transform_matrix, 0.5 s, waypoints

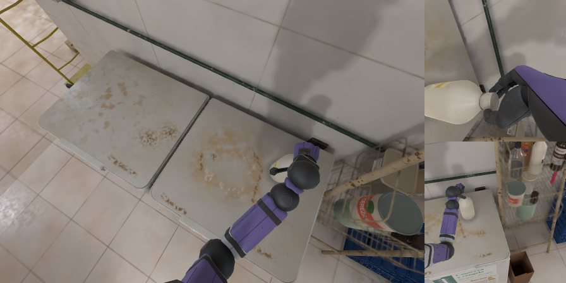R 571 -188 1168, 13 -46 -88, 96 29 -1, 29, tips 15 23 122, 24 68 123, 6 67 123, -8 29 70, -17 31 62. Base. Camera 249 28 1810, 32 18 -93, 49 -87 0
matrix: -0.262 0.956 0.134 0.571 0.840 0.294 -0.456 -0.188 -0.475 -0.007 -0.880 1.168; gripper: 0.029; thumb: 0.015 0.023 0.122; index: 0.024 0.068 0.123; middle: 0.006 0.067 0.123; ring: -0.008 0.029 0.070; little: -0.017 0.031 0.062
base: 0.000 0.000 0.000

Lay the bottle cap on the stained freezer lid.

matrix: -0.262 0.956 0.134 0.571 0.840 0.295 -0.457 -0.188 -0.476 -0.007 -0.880 1.181; gripper: 0.014; thumb: 0.016 0.034 0.120; index: 0.023 0.061 0.122; middle: 0.006 0.062 0.122; ring: -0.008 0.028 0.065; little: -0.016 0.031 0.058
